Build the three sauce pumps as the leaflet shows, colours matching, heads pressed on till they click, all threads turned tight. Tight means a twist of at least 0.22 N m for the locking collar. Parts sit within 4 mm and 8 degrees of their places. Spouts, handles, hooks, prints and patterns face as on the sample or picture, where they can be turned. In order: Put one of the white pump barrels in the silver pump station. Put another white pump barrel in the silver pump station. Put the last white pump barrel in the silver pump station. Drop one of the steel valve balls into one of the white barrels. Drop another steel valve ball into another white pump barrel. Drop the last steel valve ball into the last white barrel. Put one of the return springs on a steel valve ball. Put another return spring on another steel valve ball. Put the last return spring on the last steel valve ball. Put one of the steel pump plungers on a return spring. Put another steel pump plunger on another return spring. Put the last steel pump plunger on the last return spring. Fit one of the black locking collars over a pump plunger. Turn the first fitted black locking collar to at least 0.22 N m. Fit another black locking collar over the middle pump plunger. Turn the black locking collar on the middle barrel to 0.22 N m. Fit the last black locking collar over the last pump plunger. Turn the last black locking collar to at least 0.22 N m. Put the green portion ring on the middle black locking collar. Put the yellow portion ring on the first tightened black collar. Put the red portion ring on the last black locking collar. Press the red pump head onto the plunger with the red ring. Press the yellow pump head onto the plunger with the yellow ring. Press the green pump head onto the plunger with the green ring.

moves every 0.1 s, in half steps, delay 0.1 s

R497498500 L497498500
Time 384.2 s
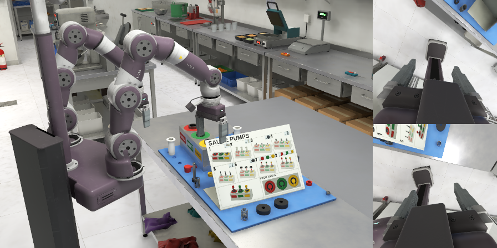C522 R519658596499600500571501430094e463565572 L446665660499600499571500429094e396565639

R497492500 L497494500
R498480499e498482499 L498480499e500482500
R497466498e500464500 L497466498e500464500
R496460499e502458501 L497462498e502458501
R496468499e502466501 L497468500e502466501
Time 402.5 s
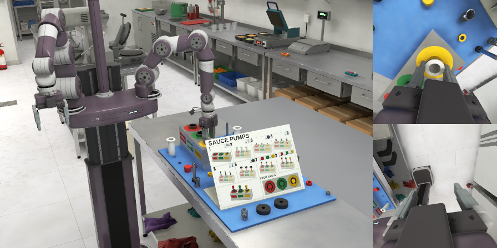C522 R371650623500600501409501458094e367557682 L523720732500600500436500423047e514594734

hold
L498498502500500500518
hold
L500498500
L500498500
L498496502
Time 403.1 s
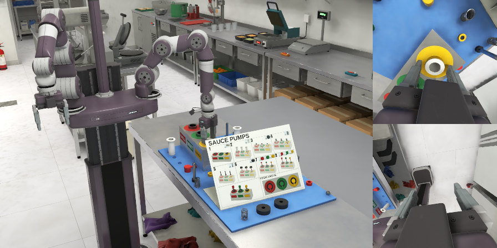C522 R371650623500600501409501458094e367557682 L523720732500600500436500423065e513594734

L498482502500496498500
L503466507500490498500
L520462531500486500500
L538468556500482500506
L552482574500480500500
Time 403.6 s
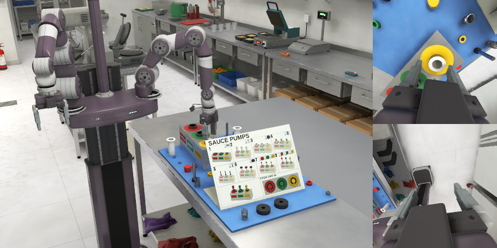C522 R371650622500600501409501458094e367557682 L525715734501600500441501419065e511589736

L556494585500480500505
L558504589500480500500
L556508589502480500503
L552514588502480500500
L552518588502480498500
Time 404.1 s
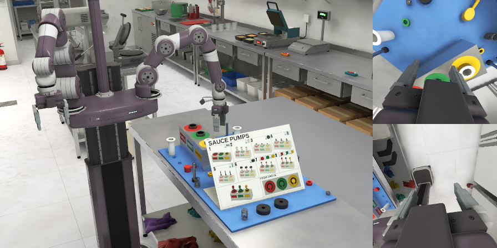C522 R371650623500600501409501458094e367557682 L541714756500600499457499410079e514592753

L552520588502478498500
L550520588502478500500
L552522588502480498500
L552522586502480498500
L551522580502480498500
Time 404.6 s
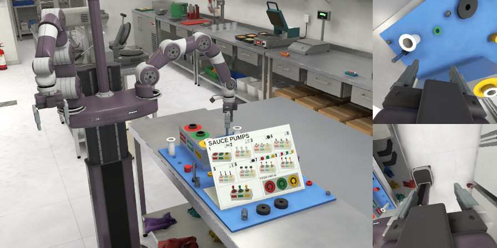C522 R371650623500600501409501458094e367557682 L555719779500600500475500403079e519604767

L546520571502480498500
L535516554500484498500
L523510534500488498500
L512504518
hold
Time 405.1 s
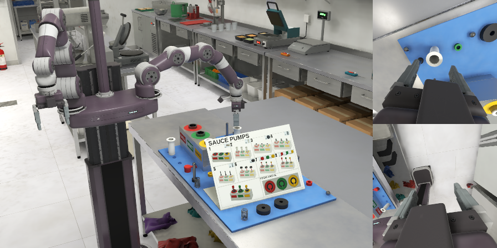C522 R371649623500600501409501458094e367557682 L567724796500600499491499400079e521617776

hold
hold
hold
hold
L498498498
hold
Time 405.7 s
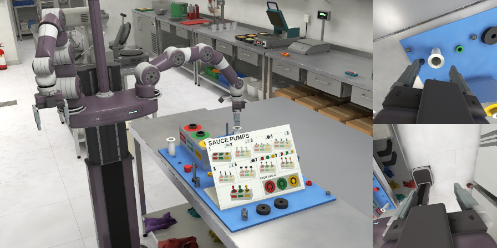C522 R371650623500600501409501458094e367557682 L567724796500600500492500400079e522618776

L498498498
hold
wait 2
L500506498
L501518496
L501528496
